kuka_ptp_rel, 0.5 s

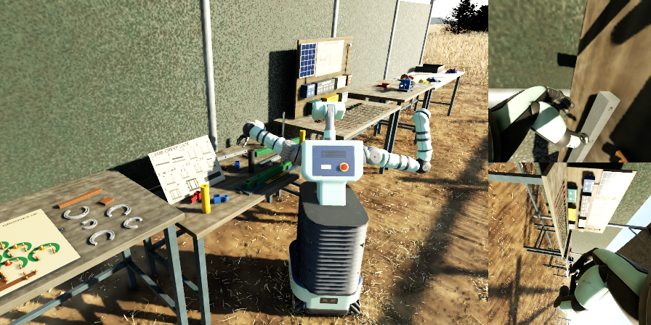R joints 14 73 93 120 118 -134 12, 368 -584 312, 37 -69 -62, 93 31 21, 15, tips 14 21 90, 14 59 92, 5 36 62. L joints 121 85 -105 79 91 -99 87, 643 551 67, -36 39 -85, -74 -68 0, 46, tips 13 -9 105, 20 -69 105, 6 -68 105. Torso joints 31. Base. Camera -1490 381 883, 91 6 -41, 6 -100 -2

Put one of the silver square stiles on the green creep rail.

R: PTP_REL {A1 -0.06, A2 0.01, A3 0.10, A4 0.02, A5 0.08, A6 -0.04, A7 0.04}
R: GRIP(15.1)
L: PTP_REL {A1 -1.13, A2 8.11, A3 1.90, A4 4.19, A5 -2.60, A6 7.66, A7 -3.88}
L: GRIP(41.7)
L: SET_thumb({thumb_x 0.0, thumb_y -2.4, thumb_z 0.0})
L: SET_index({index_x -0.5, index_y 2.0, index_z 0.0})
L: SET_middle({middle_x 0.0, middle_y 1.4, middle_z 0.0})
